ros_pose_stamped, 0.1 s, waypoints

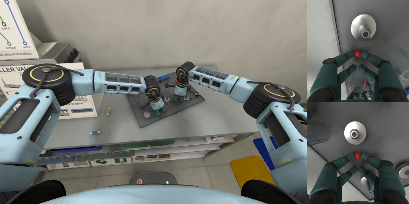R 555 -154 26, 0 0 -100, 98 -18 0, 13, tips 19 -14 131, 19 15 131, -19 9 130, -19 -9 130. L 471 -31 30, 10 -18 -98, 89 46 0, 13, tips 19 14 132, 19 -15 131, -19 -11 130, -19 10 130. Base. Head 0 52. Camera 129 -1 552, 61 0 -79, 0 -100 0
right_pose: {position: {x: 0.5552, y: -0.1539, z: 0.0264}, orientation: {x: 0.767, y: 0.642, z: 0.000, w: 0.002}}
right_gripper: {position: 0.0132}
right_thumb: {thumb_x: 0.0186, thumb_y: -0.0144, thumb_z: 0.1312}
right_index: {index_x: 0.0186, index_y: 0.0150, index_z: 0.1314}
right_middle: {middle_x: -0.0186, middle_y: 0.0089, middle_z: 0.1298}
right_ring: {ring_x: -0.0186, ring_y: -0.0090, ring_z: 0.1296}
left_pose: {position: {x: 0.4714, y: -0.0310, z: 0.0299}, orientation: {x: 0.516, y: 0.850, z: -0.053, w: 0.089}}
left_gripper: {position: 0.0133}
left_thumb: {thumb_x: 0.0186, thumb_y: 0.0142, thumb_z: 0.1316}
left_index: {index_x: 0.0186, index_y: -0.0153, index_z: 0.1315}
left_middle: {middle_x: -0.0186, middle_y: -0.0109, middle_z: 0.1298}
left_ring: {ring_x: -0.0186, ring_y: 0.0097, ring_z: 0.1301}
base: {forward: 0.0000, left: 0.0000, turn_left: 0.000}
head: {pan: 0.000, tilt: 0.908}

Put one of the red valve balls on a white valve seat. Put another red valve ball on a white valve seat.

right_pose: {position: {x: 0.5554, y: -0.1533, z: 0.0332}, orientation: {x: 0.765, y: 0.644, z: 0.000, w: -0.001}}
right_gripper: {position: 0.0000}
right_thumb: {thumb_x: 0.0186, thumb_y: -0.0109, thumb_z: 0.1302}
right_index: {index_x: 0.0186, index_y: 0.0098, index_z: 0.1292}
right_middle: {middle_x: -0.0186, middle_y: 0.0085, middle_z: 0.1299}
right_ring: {ring_x: -0.0186, ring_y: -0.0084, ring_z: 0.1297}
left_pose: {position: {x: 0.4715, y: -0.0315, z: 0.0368}, orientation: {x: 0.517, y: 0.850, z: -0.052, w: 0.086}}
left_gripper: {position: 0.0000}
left_thumb: {thumb_x: 0.0185, thumb_y: 0.0097, thumb_z: 0.1301}
left_index: {index_x: 0.0186, index_y: -0.0089, index_z: 0.1296}
left_middle: {middle_x: -0.0186, middle_y: -0.0104, middle_z: 0.1296}
left_ring: {ring_x: -0.0186, ring_y: 0.0091, ring_z: 0.1299}
base: {forward: -0.0003, left: -0.0003, turn_left: -0.001}
head: {pan: 0.001, tilt: 0.902}
